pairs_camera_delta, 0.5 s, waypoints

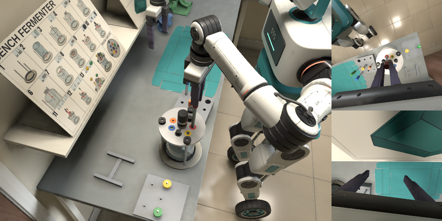R -33 -329 1226, 0 63 77, 41 -70 58, 128. L 97 -34 870, -1 63 77, -48 68 -56, 16. Base. Camera 973, 0 -63 -77

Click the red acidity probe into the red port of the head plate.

R: position x=+0 y=+0 z=+0 | L: position x=+0 y=+33 z=+40 rotation rx=+0.1 ry=-0.1 rz=+0.0 grip=-9 | base forward=+0 left=+0 turn_left=+0.0
